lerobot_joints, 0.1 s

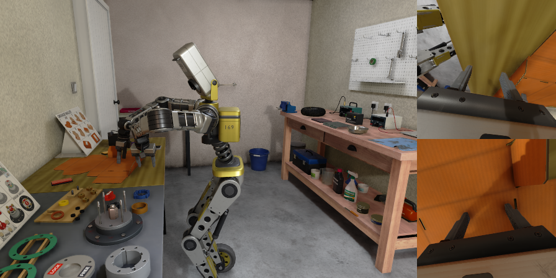R joints 96 11 -114 69 -85 65 -122, 554 -49 16, 18 0 -98, 1 -100 0, 80. L joints 113 61 -126 126 -76 51 -35, 346 159 58, 1 -41 -91, 100 1 1, 62. Torso joints 383. Base. Camera -22 1437 514, 4 -97 -24, -100 -4 -1
{"right_j1.pos": 95.8, "right_j2.pos": 11.1, "right_j3.pos": -113.8, "right_j4.pos": 69.4, "right_j5.pos": -85.3, "right_j6.pos": 65.4, "right_j7.pos": -122.5, "right_grip.pos": 72, "left_j1.pos": 113.4, "left_j2.pos": 61.3, "left_j3.pos": -125.7, "left_j4.pos": 126.3, "left_j5.pos": -75.6, "left_j6.pos": 50.8, "left_j7.pos": -34.9, "left_grip.pos": 57, "t1.pos": 383.3, "forward.pos": 0.0, "left.pos": 0.0, "turn_left.pos": 0.0}

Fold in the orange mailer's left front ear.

{"right_j1.pos": 94.4, "right_j2.pos": 9.9, "right_j3.pos": -114.7, "right_j4.pos": 67.9, "right_j5.pos": -85.7, "right_j6.pos": 65.1, "right_j7.pos": -122.1, "right_grip.pos": 73, "left_j1.pos": 113.2, "left_j2.pos": 61.0, "left_j3.pos": -125.4, "left_j4.pos": 125.5, "left_j5.pos": -74.9, "left_j6.pos": 51.0, "left_j7.pos": -35.7, "left_grip.pos": 57, "t1.pos": 382.4, "forward.pos": 0.0, "left.pos": -0.1, "turn_left.pos": 0.0}
